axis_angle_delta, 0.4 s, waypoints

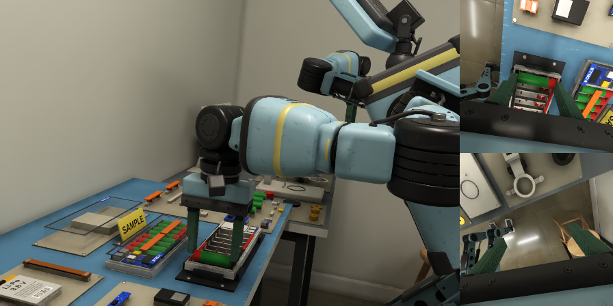R 305 -546 205, 0 0 -100, 0 -100 0, 110. L 356 525 47, 0 0 -100, 99 14 0, 64. Base. Camera 80 1151 341, 38 -91 -18, -91 -40 9

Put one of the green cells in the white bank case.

right position: 0.0 0.0 0.0
left position: 0.0 0.0 -0.9; rotation: 0.44 -0.83 0.35 0.1; gripper: 5.9
base: 0.0 0.0 0.0
